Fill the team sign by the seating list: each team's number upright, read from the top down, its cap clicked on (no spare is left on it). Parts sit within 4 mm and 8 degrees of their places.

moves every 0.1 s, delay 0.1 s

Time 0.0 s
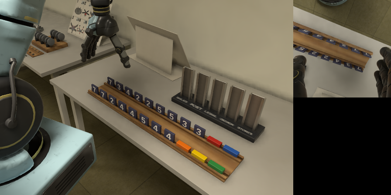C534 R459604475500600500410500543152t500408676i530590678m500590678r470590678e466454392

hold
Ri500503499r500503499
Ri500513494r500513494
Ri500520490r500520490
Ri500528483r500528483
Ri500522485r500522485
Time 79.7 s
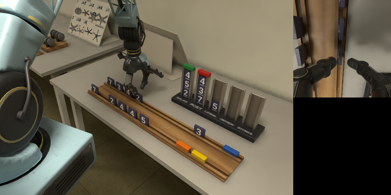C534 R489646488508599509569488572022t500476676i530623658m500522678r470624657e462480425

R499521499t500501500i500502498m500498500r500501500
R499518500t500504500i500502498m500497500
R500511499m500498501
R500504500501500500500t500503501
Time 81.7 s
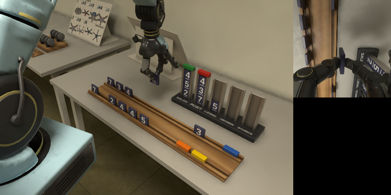C534 R509622477508599510569488572002t500486675i530604672m500511678r470607671e469465406

R544482484i500496502
R546485485i500494503
R547487486
R547488487
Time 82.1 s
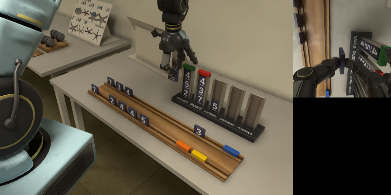C534 R529614470508599509569488572002t500486675i530599675m500511678r470608671e477462398

R548491488i500497501m500464479
R549492490
R550494492
R550494494
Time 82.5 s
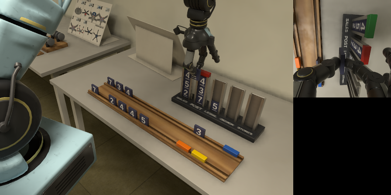C534 R550610466507599509569488572002t500486675i530595676m500511678r470608671e487464393

R547496497
R542497500
R532498502
R523498503
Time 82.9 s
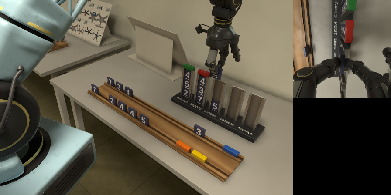C534 R569608465507599509569489572002t500486675i530595676m500511678r470608670e497470392

R513499503
R505499501
hold
hold
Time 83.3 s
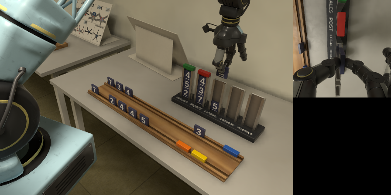C534 R574608465507599509569488572002t500486675i530595676m500511678r470608670e501473393

R500501500
R499507500500500498500
R498513500501501498500e501502502
R498516500e504505502
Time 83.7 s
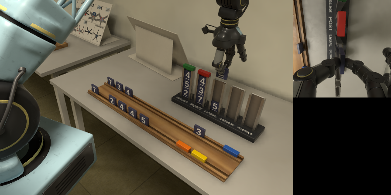C534 R574610466509599509569487571002t500486675i530595676m500511678r470608670e500473393

R500516499500500499500t500517492m500472485e505506503
R499517500t500506498m500490496
R499516500t500499500m500500501
R500510500m500501500
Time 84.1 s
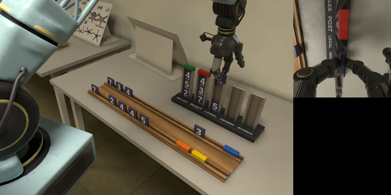C534 R573617466510599509569486571004t500485675i530595676m500512678r470608670e502476395

Rt500499499
Rm500500499
Rt500498499m500502499
Rt500493500i500510495m500507499r500506496
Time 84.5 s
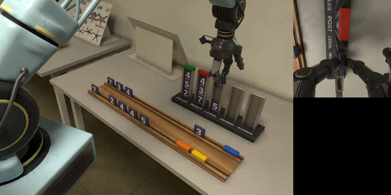C534 R573619466510599510569486571007t500483675i530595676m500514678r470608670e503477395

Rt500491501i500517491m500509500r500507495
Rt500494501i500517490m500506500
Rt500498501i500516489r500510492
Ri500514490r500509492
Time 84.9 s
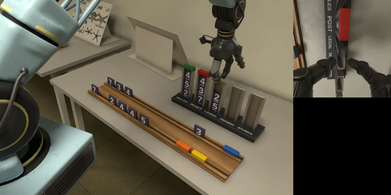C534 R573619466510599510569486571022t500476676i530611667m500522678r470614666e503477395

Ri500511492r500509492
Ri500506495r500509492
R500496500i500502498r500507494
R499491500i500502498r500503497
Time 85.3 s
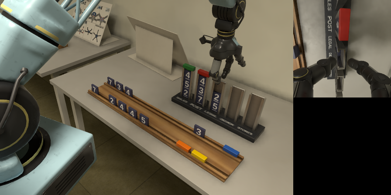C534 R573619466510599510569486571022t500476676i530623659m500522678r470620661e503477395

R491485498r500504496
R480483496500500501500
R467486495r500503497
R455494493r500503497
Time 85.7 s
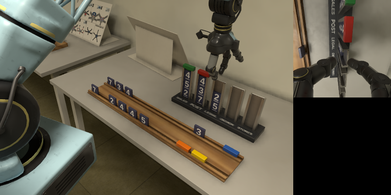C534 R568613464510599510569486571022t500476676i530623659m500522678r470621661e499472393

R449501493499500501500
R448505493r500503497
R450510494
R450513494499499501500r500503497
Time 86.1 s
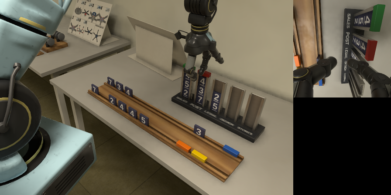C534 R546614461509599510569487571022t500476676i530623659m500522678r470618663e488464392

R450516494r500507494
R451518495
R452520496500500501500r500508493
R453522498r500503497
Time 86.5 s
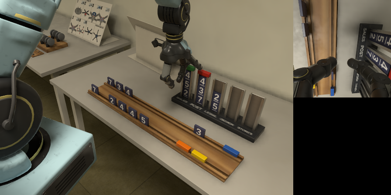C534 R524621459509599509569487572022t500476676i530623659m500522678r470623659e479461394

R454524498
R455526498
R456528499
R457529500
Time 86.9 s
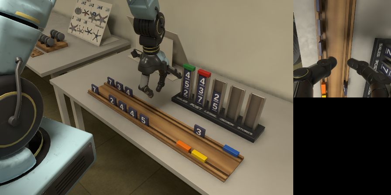C534 R504632458508599509569488572022t500476676i530623659m500522678r470624657e471462401

R460528501
R466525501
R475520501
R482515501
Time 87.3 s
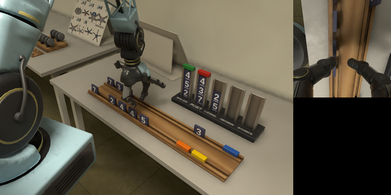C534 R488644458508599509569488572022t500476676i530623659m500522678r470625657e463467412

R490509500
hold
hold
R500499500
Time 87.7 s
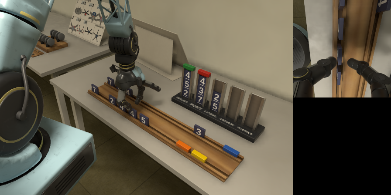C534 R485647459508599509569488572022t500476676i530623659m500522678r470625657e461470416

hold
hold
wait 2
R498509500t500502500i500502498m500499501
R497517500499500501500t500503499m500497499
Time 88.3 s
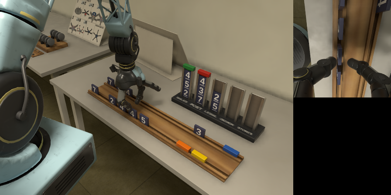C534 R484647459508599509569488572022t500476676i530623659m500522678r470625657e461470415

R498519500t500511496i500499501m500486495r500495504
R500515500t500503500i500502498m500498500r500501500
R500509499t500503501m500499502r500501499
Rt500498501m500503502
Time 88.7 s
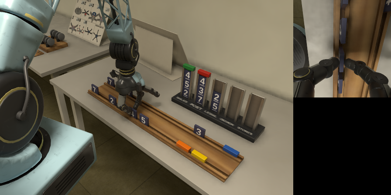C534 R484654459507599508569489572008t500483674i530622660m500514675r470622659e463475420

Rt500509497i500500499m500486495r500497503
Rt500519492i500497502m500471486r500493506
Rt500498501i500504496m500503501r500501499
R500498500t500506498i500505496m500492497r500499500
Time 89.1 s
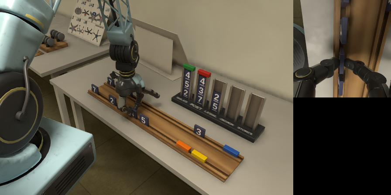C534 R484655458507599508569489572004t500485675i530618663m500512676r470622660e463476421

R500493500t500514494i500503497m500479490r500495504
R501486500t500522489i500497502m500468482r500492506
R506476501i500492506r500492506
R514469502t500521490i500492506m500469483r500492505
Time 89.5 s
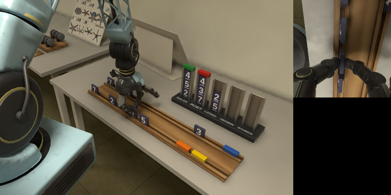C534 R484652459507599508569489572003t500485675i530618662m500511676r470617663e462473419

R525465503i500492505r500492505
R535464503500500500500i500492505r500492505
R542466503i500492505r500492505
R545469502i500492505r500492504
